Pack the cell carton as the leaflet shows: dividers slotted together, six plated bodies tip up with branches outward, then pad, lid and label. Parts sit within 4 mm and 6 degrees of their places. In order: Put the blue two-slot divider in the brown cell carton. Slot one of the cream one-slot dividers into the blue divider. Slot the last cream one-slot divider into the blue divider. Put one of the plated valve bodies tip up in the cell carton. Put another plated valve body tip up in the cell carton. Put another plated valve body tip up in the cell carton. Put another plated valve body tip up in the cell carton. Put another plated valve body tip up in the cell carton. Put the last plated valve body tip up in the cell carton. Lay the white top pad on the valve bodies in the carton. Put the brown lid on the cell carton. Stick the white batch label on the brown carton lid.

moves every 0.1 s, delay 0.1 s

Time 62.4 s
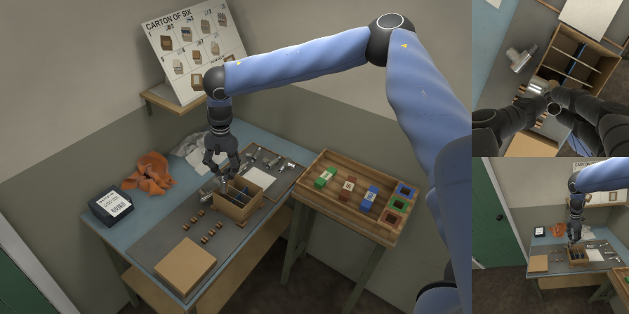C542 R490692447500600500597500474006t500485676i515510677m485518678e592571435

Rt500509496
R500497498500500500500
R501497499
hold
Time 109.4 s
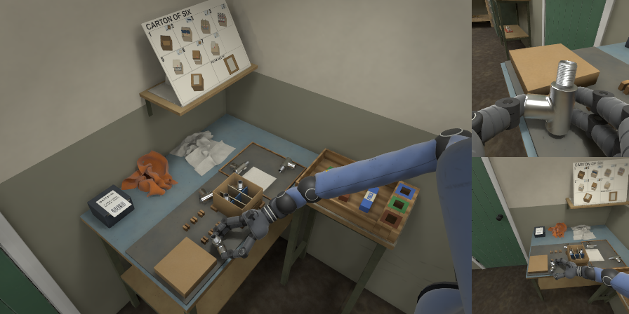C542 R489733400417541462458500591049t500465676i515537678m485536678e658644421

R499503499t500511498i500490498m500489498
R500498499t500510498i500491498m500490498
Rt500509498m500491498
hold
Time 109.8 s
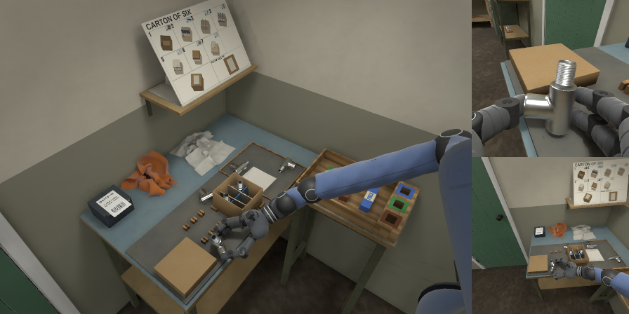C542 R489733400417541462458500591050t500464676i515537678m485536678e658645421

hold
hold
hold
R501500499i500492498
R503501500t500508498m500492498
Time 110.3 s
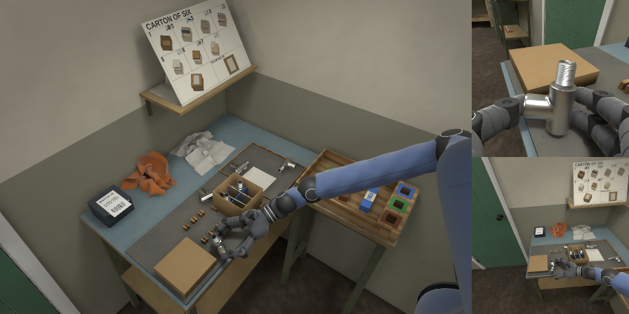C542 R489733400417541462458500591050t500464676i515537678m485536678e658644421

R505502501t500508499
R506503501i500493499
R505503501t500508499
R504503501i500494499m500493498
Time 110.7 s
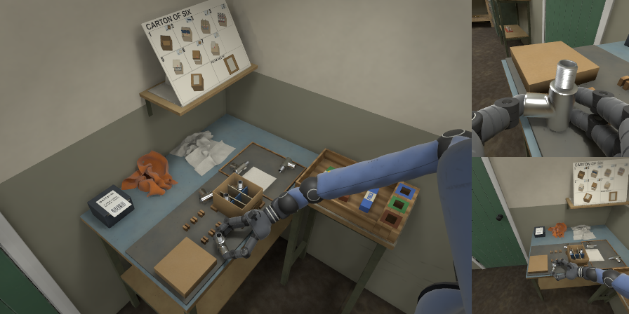C542 R492734401417540462458500591050t500463677i515536677m485536678e660644420

hold
Rm500493499
hold
Ri500496500
Rt500506499i500497500m500495499
R500500500t500502500i500499500m500498500
R500501500t500499500i500501500m500501500
R500500499t500498500i500502500m500502500
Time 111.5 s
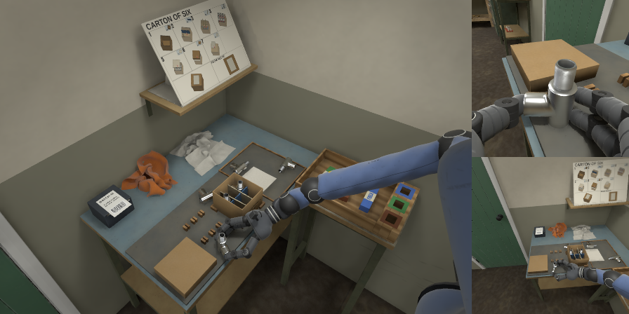C542 R492735401417540462458500591051t500462677i515536678m485536678e660645420

R500498499t500497500i500504500m500504500
Rt500496500i500505500m500505500
Rt500492500i500506500m500506500
Rt500494500i500505500m500505500
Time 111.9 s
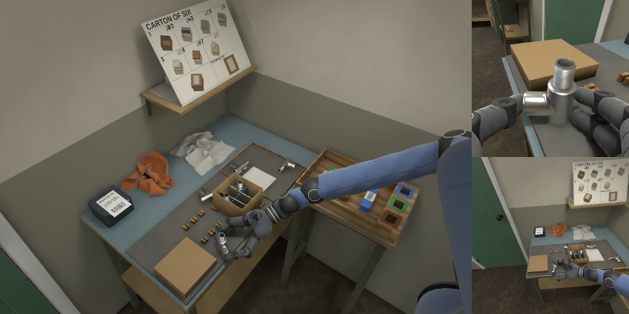C542 R492735401417541462458500591059t500458677i515540678m485540678e660645420

hold
hold
Rt500500499
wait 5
R500492498
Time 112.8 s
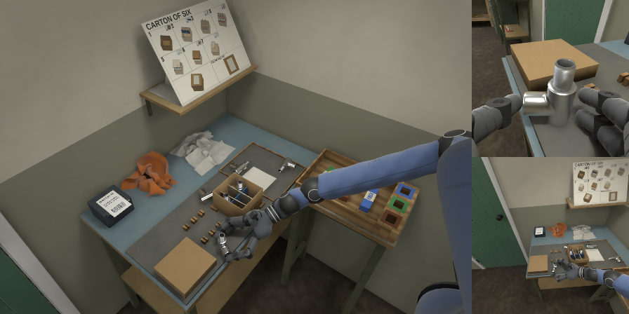C542 R492735401417541462458500591068t500454676i515544678m485544678e660644420

R500484499
R498476503
R495472506501499499500
R494478506504491494500
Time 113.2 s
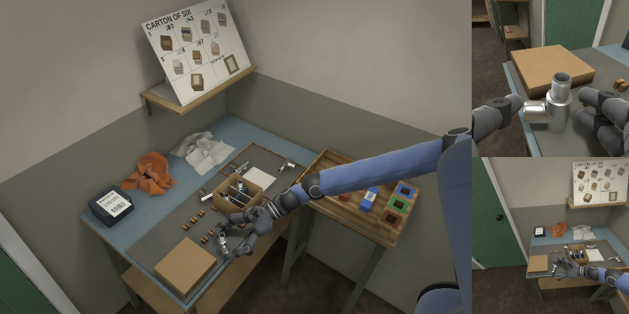C542 R492727402417541462459500591068t500454676i515544678m485544678e662641420

R494486504506483489500
R493490502509478487500
R493493500511476486500
R494493499513475486500
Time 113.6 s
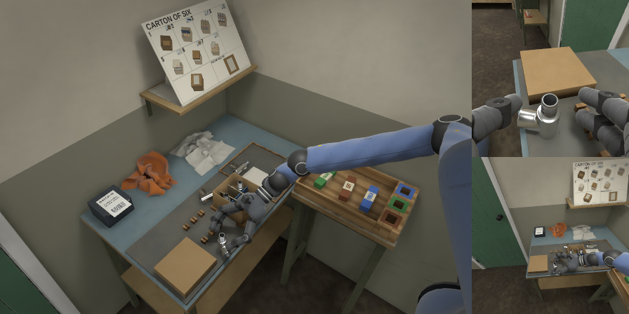C542 R490722404436557449437498577068t500454676i515544678m485544678e645632429

R494492499516474487500
R493492499518472487500e426461522
R493492498520471489500e425458518
R493492497521470491500e428458511
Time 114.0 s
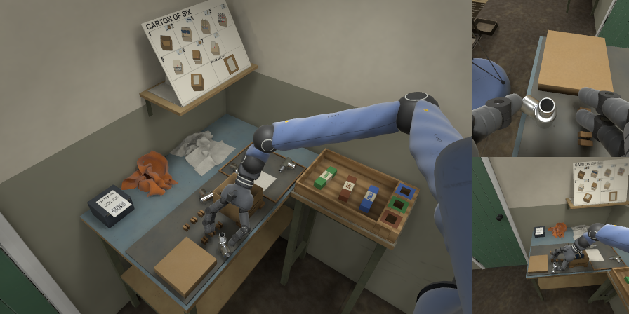C542 R488721404468578447411496546068t500454676i515544678m485544678e616617438

R494493497522470493500e433460507
R495493497522470496500e442462502
R496494496522471499500
R496494496522471501500
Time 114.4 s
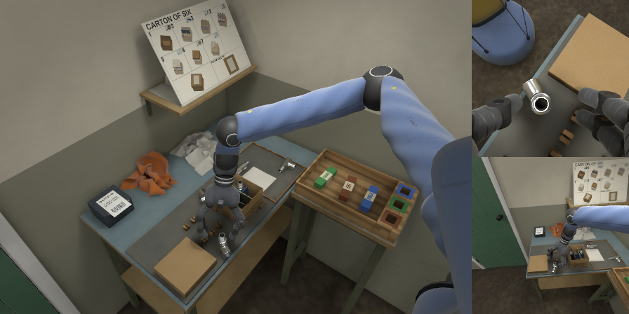C542 R486718404493594467400493502068t500454676i515544678m485544678e594601439

R497495496522471504500
R496495497519470506500e483480497
R496495497513468505500e487483497
R496495497506466503500t500506500i500494500m500494500e492490498
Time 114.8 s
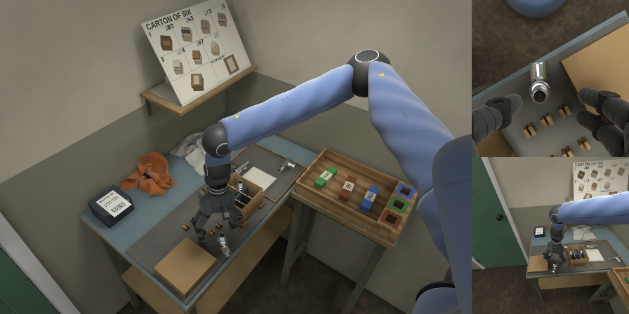C542 R485717404495599491408492462068t500454676i515544678m485544678e586593439

R495494499502465501500t500512500i500488500m500488500e492491498
R495494499501465500500i500488500m500488500e491490498
R495494499500465500500t500511500i500488500m500488500e489490497
R495494499500465500500t500511500i500489500m500489500
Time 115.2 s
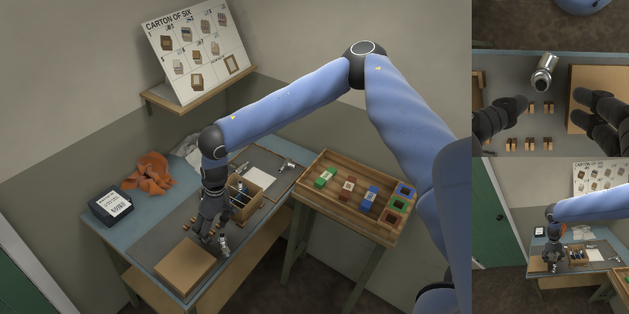C542 R483715404496600494447493416047t500464676i515533678m485533678e581586437

R496494499500465500500t500503500i500498500m500498500
R496494498500467500500i500499500m500499500
R496495499500474500500t500501500i500499500m500499500e490491497
R497497499500482500500t500509498i500493498m500492498e491492497
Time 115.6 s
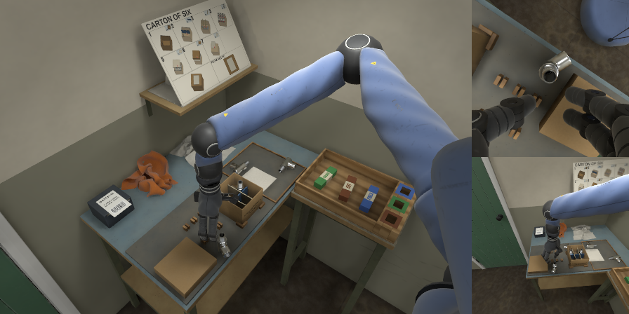C542 R481713403499600493491493401036t500470676i515528678m485528678e577583436

R499498499500491500500t500500501i500499500m500499500
Rt500500501i500499500m500499500
R500498498t500506498i500495499m500494499
Rt500501499i500501500m500500501
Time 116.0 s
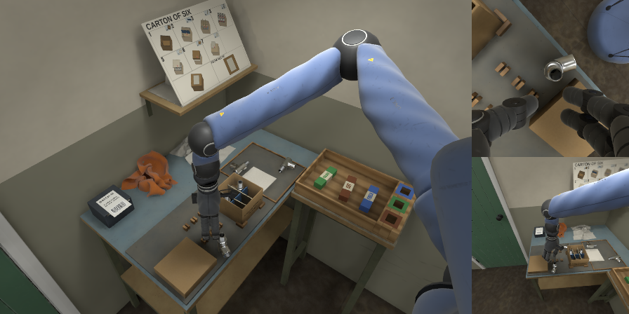C542 R481713404500600492508492401030t500472677i515525677m485524678e575581435

Rt500508498i500495499m500495499
Rt500498502i500502501m500503501
R504501499
R511503499
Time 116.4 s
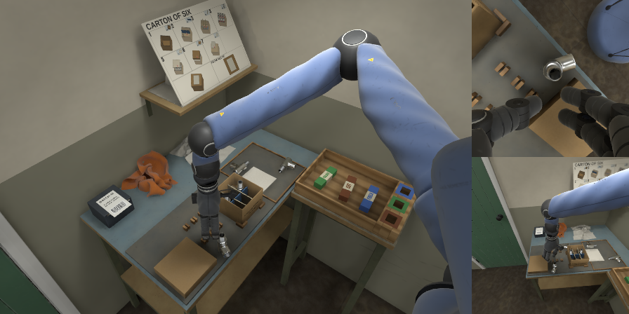C542 R481713403500600492508493401021t500478675i515522677m485521677e575581435

R516505499501501500500
R519506500t500499500
R514509499
R505511499
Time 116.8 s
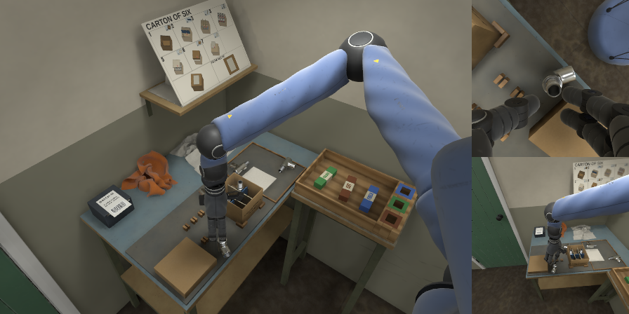C542 R488716404500600493507493400027t500475677i515524678m485524678e582583437

R500510499
R500507498
R500503498
R500500499
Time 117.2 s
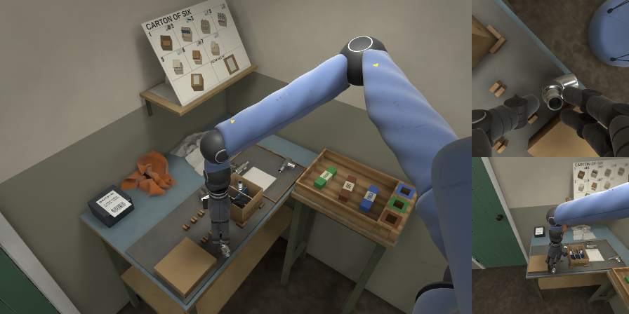C542 R488720404500600493507493400027t500475677i515524678m485524678e581586437

hold
Rt500506500i500495500m500494500
Rt500502500i500500501m500499500
Rt500505498i500497499m500496498
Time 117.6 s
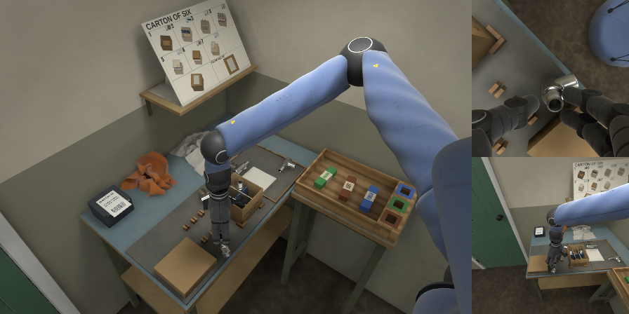C542 R488720404500600493507493400022t500477677i515522678m485522678e581586437

Rt500505500i500496500m500495500
Rt500504500i500495500m500496500
Rt500503501i500501500m500497501
Rt500501500i500499500m500499500
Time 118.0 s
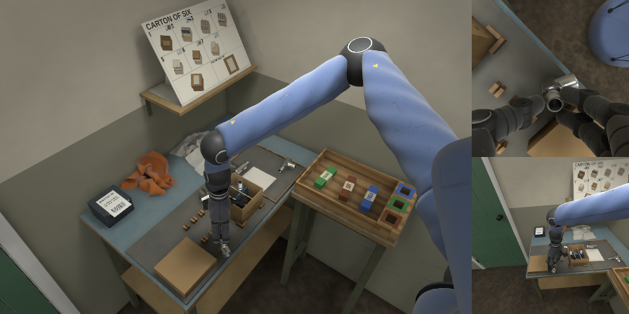C542 R488720404500600493507493400015t500482676i515520678m485518678e581586437

Rt500505498i500495498m500497499
Rt500509496i500490497m500493497
Rt500512495i500488496m500491496
Rt500506497i500492497m500496498
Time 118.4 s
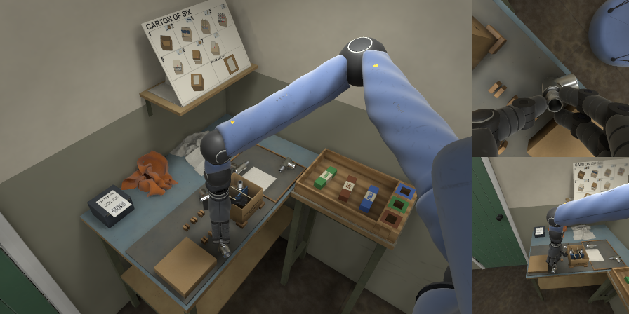C542 R488720404500600493507493400009t500485675i515519678m485513676e581586437

Rt500507498i500491498m500498500
Ri500491497
hold
Rt500508497m500497499
R500497499
R500491499
R501480500i500490497
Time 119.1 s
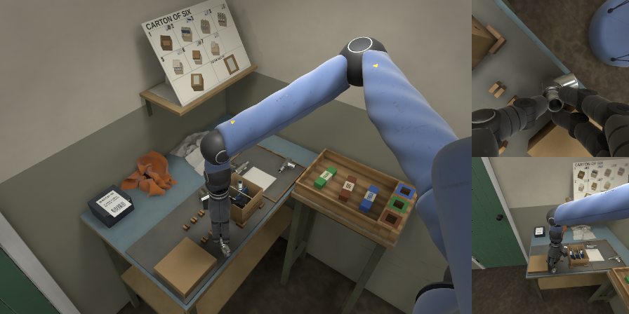C542 R488720404500600493507493400008t500486676i515519678m485512677e581585437

R503464505500499499500t500509496i500489496m500496499e509477497
R506454511500497499500e515471496
R509453520500495500500t500510496i500488496m500495499e523473496
R513460528500493500500t500512495i500486495m500494498e524478496
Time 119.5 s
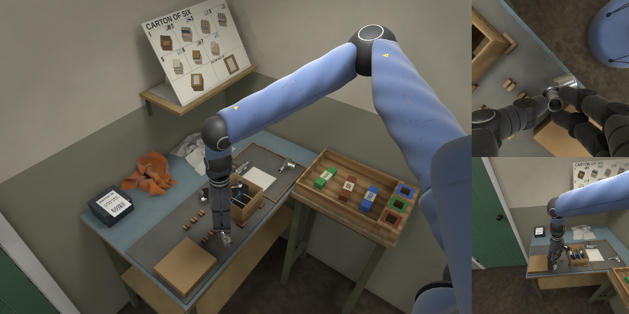C542 R490707407500600494509494401007t500486675i515519678m485512677e586576436

R516467535500491499500e523482496
R518474539500490499500e523488497
R519480542500490500500i500485495e522491497
R520485543500490500500e518491497
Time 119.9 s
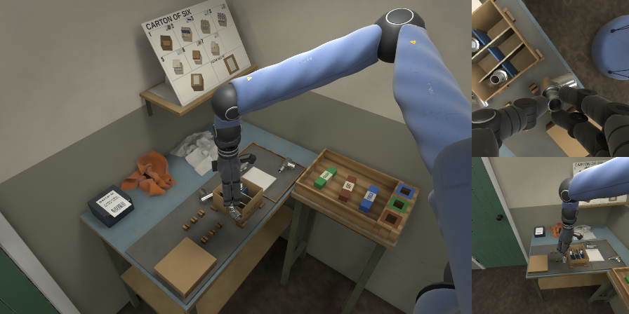C542 R498691425501600493524493403007t500486675i515519678m485512677e600567434

R520490544501490499500
R520494544501489499500
R520500544501489500500
R519506540501491500500
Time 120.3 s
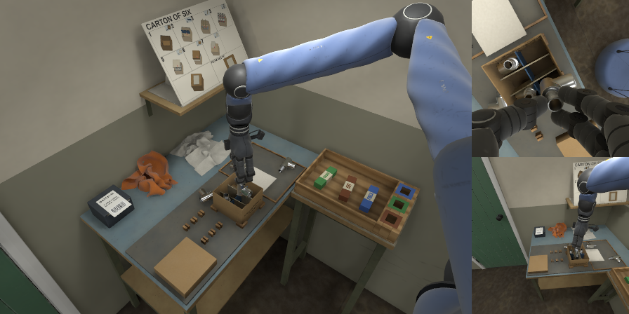C542 R506688443502600494538493408006t500486676i515518679m485512677e605565433

R514511528501493499500
R508512516501496499500e497506502
R502506505e497503501
Re499503501
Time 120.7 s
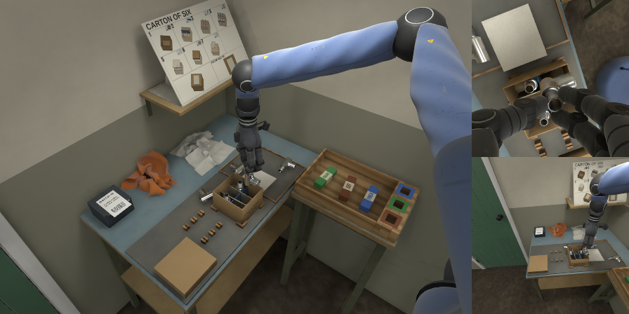C542 R512693457503600494547493412006t500486675i515518679m485512677e607568434

hold
hold
R500501497500500499500
R500504495499500498500
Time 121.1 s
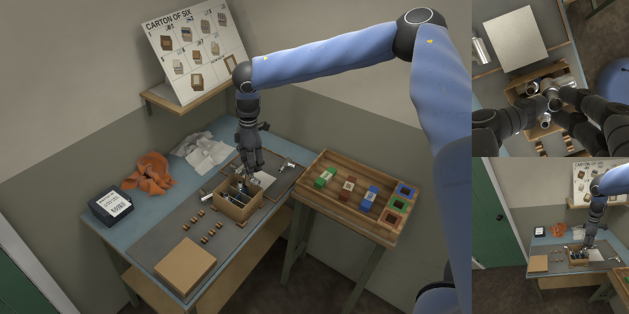C542 R512694457503600494547494412006t500486675i515518679m485512677e608568434

R499509495
R499515497
R500518498e492511503
R500519499
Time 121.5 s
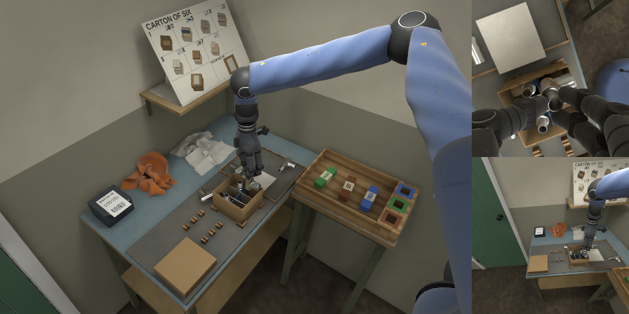C542 R512700456505600493547492412006t500486675i515518679m485512677e604571435

R500520498500500500500
R500521498
R500523499
R500524499e499529506
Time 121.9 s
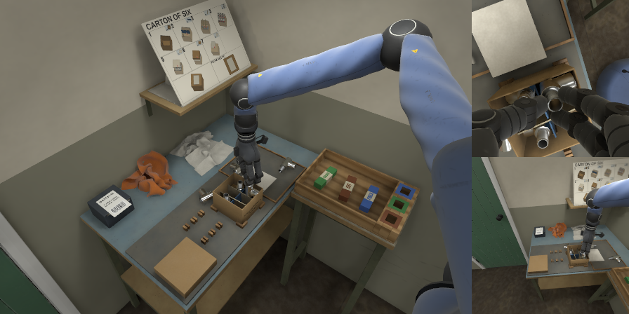C542 R512709456505600493547491412006t500486675i515518679m485512677e603575436

R500518499e501526505
R501512498i500484493e499516503
R500505498
R500503498
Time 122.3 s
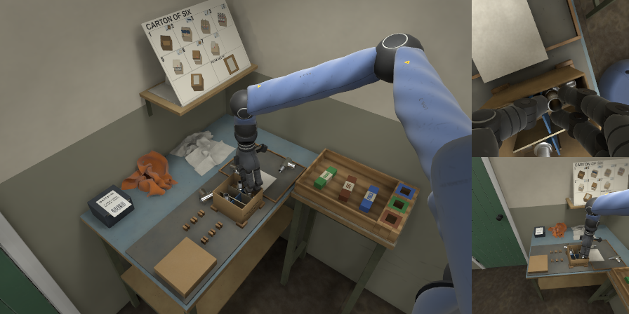C542 R512719456505600493547491412006t500486675i515518679m485512677e603584438

hold
hold
R500502498t500509497i500489496m500497499
Rt500503499i500496499m500499500
Rt500499500i500501500m500501500
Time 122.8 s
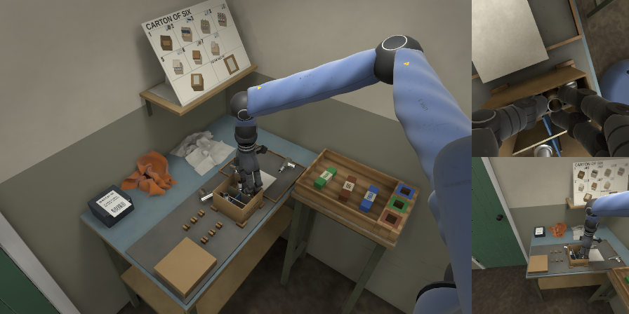C542 R512719456505600493547492412006t500486676i515518678m485511677e603585438

R501500497t500498500i500502500m500502500
Rt500498500m500502500
Rm500502500
hold
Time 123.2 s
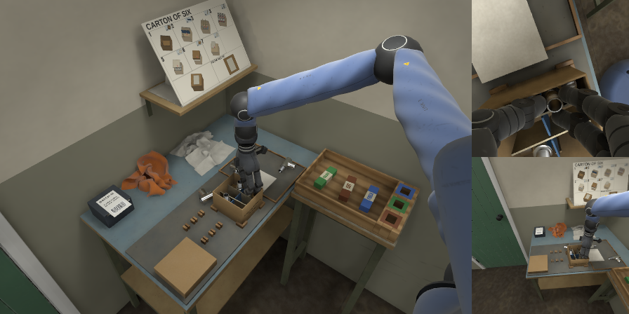C542 R512720456505600493547491412011t500483676i515519678m485514677e603585438

hold
R500490498i500502500
R500480499
R501469500500502500500
R504464502500507500500t500499500i500498500m500502500
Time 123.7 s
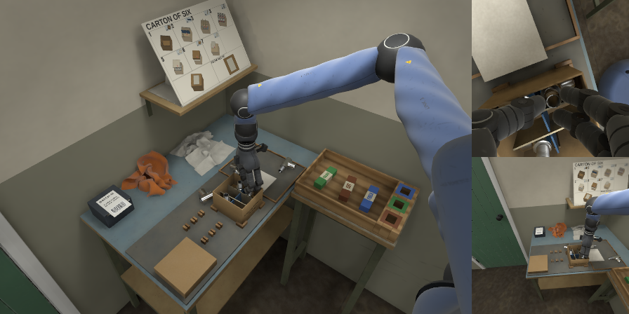C542 R513714456505600493547492412012t500483676i515521678m485514677e605581437

R511464511500518500500m500503501e515487496
R518470518500529499500t500498500m500503501
R521477521500533499500t500498501
R521484522500534500500t500494501i500503500m500506501
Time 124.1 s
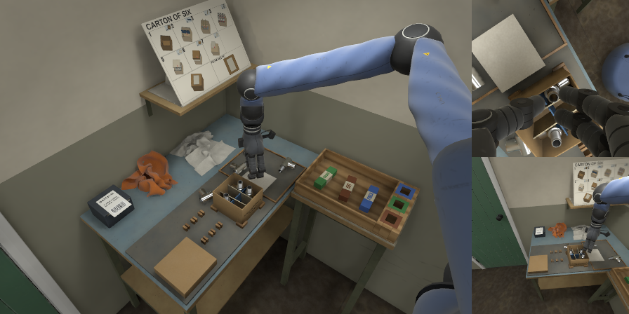C542 R517701461503600492522492403014t500482676i515519678m485516677e612577436

R521490522500535500500t500486501i500512500m500514501
R521493521500534500500t500479500i500520500m500521500e519509499
R521495521500535500500t500480500i500520500m500520500e520508498
R521496521501535500500m500514500e519510498
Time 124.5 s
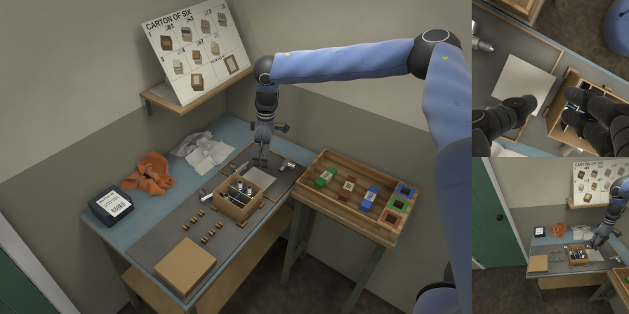C542 R528696473498600491463491408046t500465677i515533678m485532678e626581434

R522499521502534500500e521511497
R522501521503534500500e520511497
R521503520503534500500e518511497
R521504520503534500500
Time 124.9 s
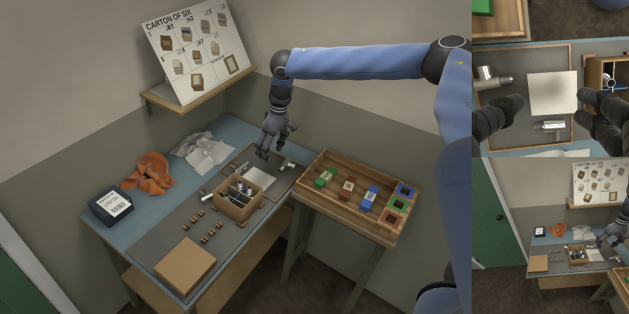C542 R538697483494600496420493440064t500456677i515542678m485542678e635585433

R521506521503534499500
R521509521503534499500
R520512520503535499500
R521515521503535498500e501511501
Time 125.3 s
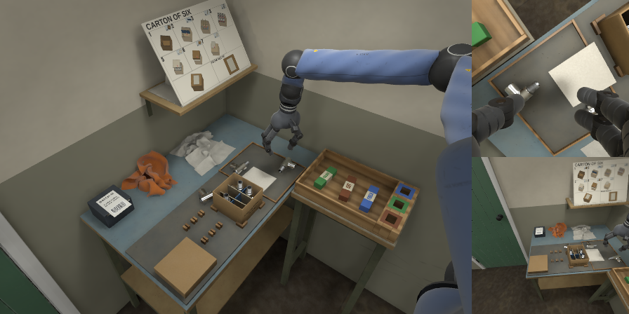C542 R547701493495600503401495489064t500456677i515542678m485542678e640590432

R521521521503534498500e495512503
R519526520503533498500e493517504
R517535517503529498500e490521505
R514540513502523498500e489523505
